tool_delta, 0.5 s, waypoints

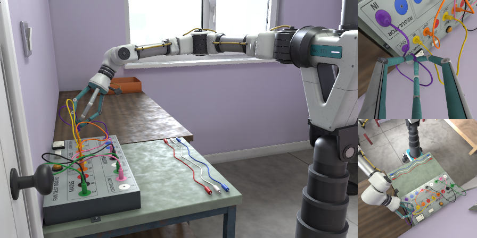R -376 342 1109, -43 76 -50, -50 -66 -57, 10, tips 0 -20 200, 8 0 196, -6 0 196. Base. Camera 474, 0 29 96, 100 1 0

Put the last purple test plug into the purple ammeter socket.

R500496505500500500503t500500500i484499494m516499494 B500500500
